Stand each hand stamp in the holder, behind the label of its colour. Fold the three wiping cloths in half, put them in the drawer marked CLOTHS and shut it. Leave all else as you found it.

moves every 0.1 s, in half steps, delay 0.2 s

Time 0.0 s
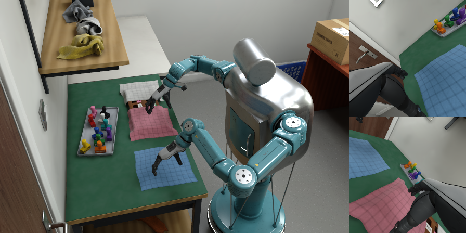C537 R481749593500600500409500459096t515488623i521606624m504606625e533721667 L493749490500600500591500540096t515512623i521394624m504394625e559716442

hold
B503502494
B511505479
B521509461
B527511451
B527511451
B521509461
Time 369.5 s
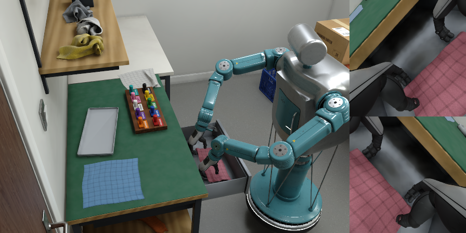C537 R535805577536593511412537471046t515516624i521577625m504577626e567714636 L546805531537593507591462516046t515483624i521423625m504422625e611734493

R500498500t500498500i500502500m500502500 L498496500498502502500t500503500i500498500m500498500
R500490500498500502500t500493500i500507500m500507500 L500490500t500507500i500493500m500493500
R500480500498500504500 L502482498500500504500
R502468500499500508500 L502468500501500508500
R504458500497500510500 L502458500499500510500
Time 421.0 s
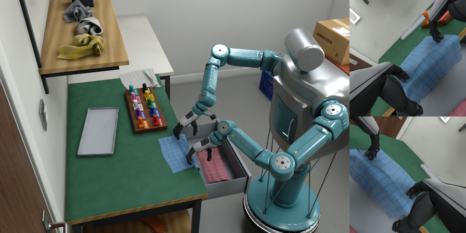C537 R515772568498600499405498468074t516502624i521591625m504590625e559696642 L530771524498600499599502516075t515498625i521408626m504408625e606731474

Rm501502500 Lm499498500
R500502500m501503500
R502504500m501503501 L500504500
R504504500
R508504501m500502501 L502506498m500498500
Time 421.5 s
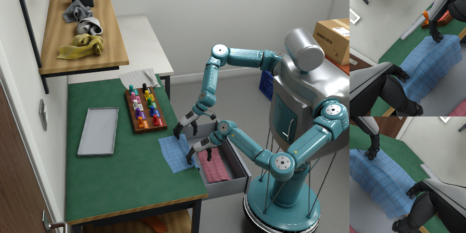C537 R516771568498600499405498468075t516502624i521591625m504591625e559696642 L530771524498600499599502516075t515498625i521408626m504408625e605731474

R510506501 L502506498
R510506501 L502506500
R512506501m500498500 L504506500i500501500m500499500
R512506503m500496500
R512506503m500494500 L504506500m500501500
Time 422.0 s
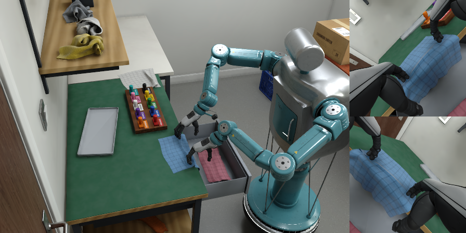C537 R517771568497600499405497468077t516502624i521591625m504597625e559696643 L530772524497600499599503516075t515498625i521408626m504407625e606731474

R512506503m500492500
Rm501491500 L504506502m500502501
R506506502m501491500
R504506502m501491500 Li500502500m500503501
Rm500491500 Li500501500m500504501
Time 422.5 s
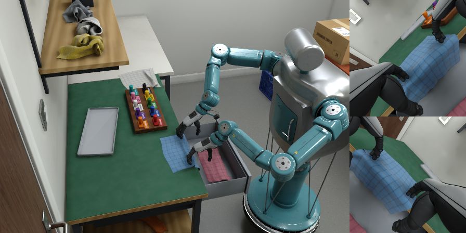C537 R519772569497600499405497468076t516502624i521591625m504595625e559696644 L531772524497600499599503516076t515498625i521408626m504406625e606731474

Lm500505501
Li500499500
Lm500506501
Lm500506500
Rm500493501
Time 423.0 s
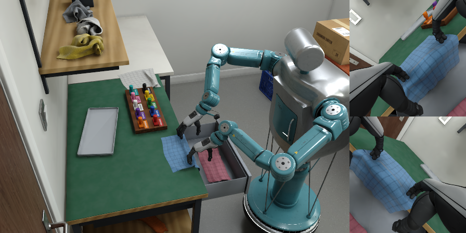C537 R520772569497600499405497467075t516502624i521591625m504591625e559696644 L531771524497600499599503516076t515498625i521409626m504406626e606731474

Lm500507500
Lm500507500
hold
Rm500494500 Lm500507500
Lm500508500
hold
Rt500502500i500498500m500496500 Lt500498500i500502500m500502500
Lt500495500i500503500m500503500
Rm500495499 Lt500501500i500499500m500501500
Lt500498500i500502500m500502500
Lt501484500i500511500m500508500
Rm500495500 Lt500499500i500501500m500504501
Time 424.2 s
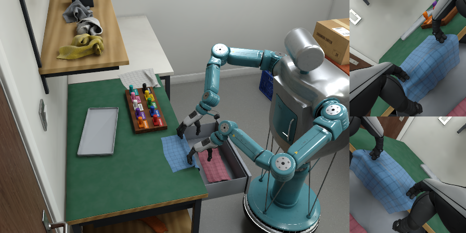C537 R520771569497600499405497467072t516503624i521590625m504591625e559696644 L531772524497600499599503516072t515495625i521410626m504407625e606731474

Lt500493500i500506500m500506500
Lt500508499i500497499m500502500
Rm500494501 L504506500
R502502500 L504504500i500496499
R502500500 L502500498t500503500i500498500m500503500
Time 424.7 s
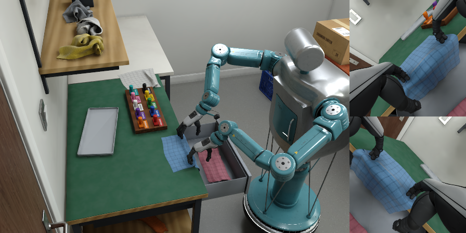C537 R520772569497600499405497467072t516504624i521590625m504590625e559696644 L531772524497600499599503516063t515489625i521414625m504409625e606731474

R502498498500502500500m499495500 L502496496500500500500m500504500
R500494498t500506500i500495500m500495499 L502494496t500495500i500507500m500504500
R500490498498502502500t500507500i500489500m500494499 L500492496500500502500t500490500i500507500m500508500
R498490498498502504500t500507500i500494500m500495500 L498492496500502504500t500490500i500507500m500510500
R498496498499502508500t499506500i500495500m500495500 L498494498499502508500t500496500i500506500m500505500
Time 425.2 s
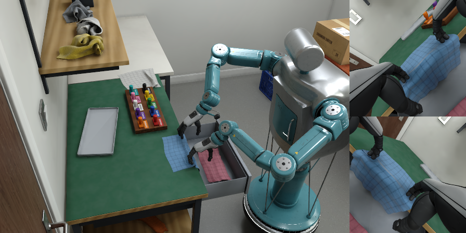C537 R520771568497600499405497468067t516505624i521589625m504585625e559696643 L531771523497600499599503516069t515495624i521411625m504412625e606731473

R498500498497502510500t499505500i500497500 L500498498499500510500t500497500m500504500
R498502498497504512500t500502500i500498500m500499500 L498502500499500512500t500495499i500505500m500501500
R498502500497504512500t501511500i500492500m500497500 L498504500499502512500t500501500i500500501m499500500
R498502498497504512500t500502500i500499500m500500501 L498504500497502514500t500497500i500503500m500502500
R496504500497504514500t500509500i500494500m500497500 L498504498497500514500t501487498i500509499m500506499
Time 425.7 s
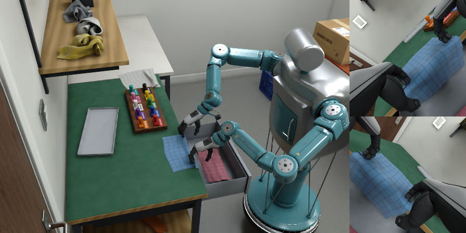C537 R519770568489599497405489471050t515514624i521579625m504578625e559697644 L530770522490599499598511515049t515485624i521421625m504420625e608732471

R498504500495504514500t499499500i501500500m500499500 L498504498499500514500t500497500i500503500m500503500
R500504498495504512500t500503500i500495500m500495500 L496504498499502514500t500497500i500504500m500504500
R498504498497504514500t500503500i500495500m500495500 L498504500499502514500t499499501i500503501m500504501
R498506498497504514500m500495500 L498504500497500514500
R498506500497504514500t500503500i500497500m500496500 L498504498497500514500i500503500m500505500
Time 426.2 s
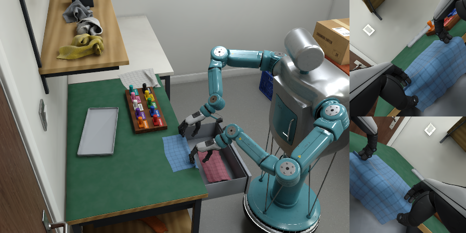C537 R518770568477597494406477475040t515520624i521574625m504575625e559700644 L529770522477597497596523513039t516479624i521426625m504424625e611735470

R500506498497504514500t501509498i500494499m500496499e497504488 L498506498499500514500t501491498i500507498m500504499
R502506496497504514500t500499500i500499500m500499500e494474468 L498506498499502516500t500501500i500501500m500501500
R500504496497504514500t500503500i500498500m500498500e492446446 L498504500497502516500t500496499i500503499m500502499
R498504498497504514500t499497501i500503500m500501500e497432426 L500504500497502514500t499503501i500497501m500500501
R496504502497504514500i500502500m500500501e501438426 L500506500499500514500m500501500
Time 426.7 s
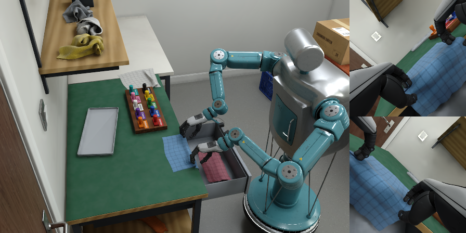C537 R517772567465593492409464479026t516527623i521566625m504569625e559701640 L528772522464593496592536512025t516472623i521434625m504431625e614738469

R494500504497504512500t500499500m500501500e504458442 L498504498499500512500i500498501
R496502502499504508500e503480462
L498500500500500504500
hold
hold
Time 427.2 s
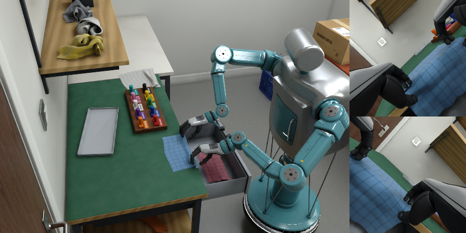C537 R516772567454588491413453483029t515525624i521569625m504569625e559688625 L527772522454589494588546511029t515475624i521431626m504431625e617741469

Lt500501500i500499500m500499500
Lt500502500m500498500
hold
L498500500i500499500
L498498500
R498500500e502496494 L496496500498500502500
R496500498500500502500e501496492 L496496498
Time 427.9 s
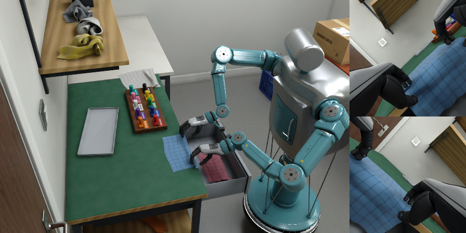C537 R516772567453588491414453483029t515525624i521569625m504569625e559688624 L527772522453588494588547511032t515477624i521430626m504429625e617741469

R496500498e501496490 L496498498
Re500500496 L494498498500502502500
R496502498 L494498498
R496502498e501496492 L494500498
R496502498 L496504498
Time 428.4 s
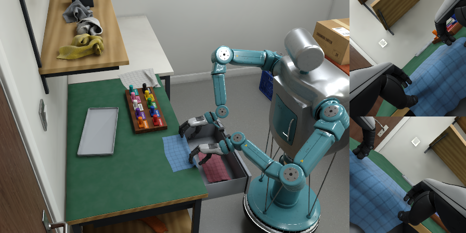C537 R515772567453588491414452483029t515525624i521569625m504569625e559687623 L526772521452587494587549510032t515477624i521430626m504429625e617741469

R496502498 L496504500
R496504500 L498506500
R498504500 L498504500
R500504500 L500506500
R500504500 L500506500
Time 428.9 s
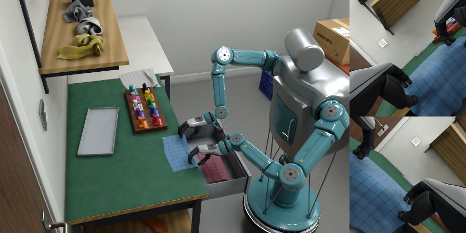C537 R514773567453588491414452483029t515525624i521569625m504569625e559687622 L525773521452587494587549510032t515477624i521430626m504429625e617741469

R500504500e501498492 L500506500
R500504500e501498492 L500504500
Re500500498 L500504500
R498502500 L500504500
R498502500
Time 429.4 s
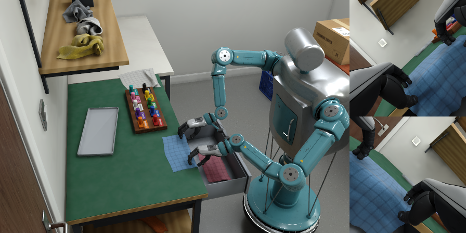C537 R514774566453588491414452483029t515525624i521569625m504569625e559688621 L525774521452587494587549510032t515477624i521430626m504429625e617741470

L500500500
hold
Rm500500501 L500502500
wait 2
Rm500499500 Lt500498500i500502500m500501500
Rt500504500i500496500m500495500 Lt500495500i500506500m500505500
Lt500495500i500506500
Ri500496500m500495500 Lt500495500i500507499m500505500
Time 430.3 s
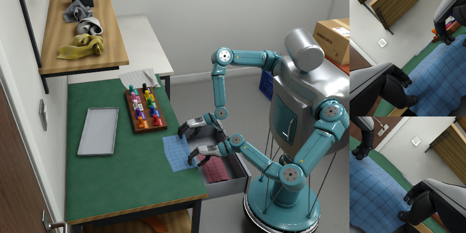C537 R514774567452588491414452483029t515525624i521569625m504569625e559688621 L525774521452587494587549510031t515476624i521430626m504429625e617742470

Rt500503500i500496500m500499499 Lt500496500i500508499m500506500
Rt500503500i500496500 Lt500496500i500508499
Ri500496500 Lt500496500m500507499
Rt499503500i500495500 Lt500494500i500502499m500502499
Ri500499499
Rt500503500i500499499m500501500 Lt500497499i500503499m500503499
